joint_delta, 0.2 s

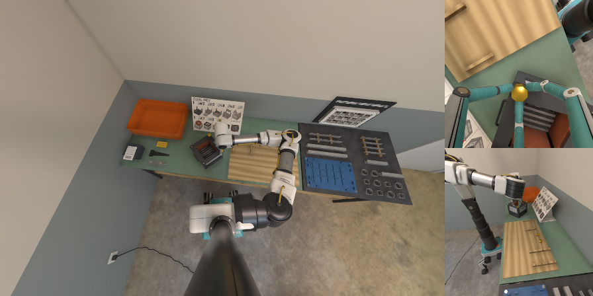R joints 74 33 -92 122 72 -88 -21, 447 -28 954, 0 0 -100, -37 93 0, 25, tips 0 -18 199, 17 9 200, -16 10 200. Torso joints 473. Base. Camera 36 -10 1974, 39 -2 -92, -7 -100 0

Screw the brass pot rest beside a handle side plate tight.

R471498533500488473888485t500509497i484493494m513491494 B500500500
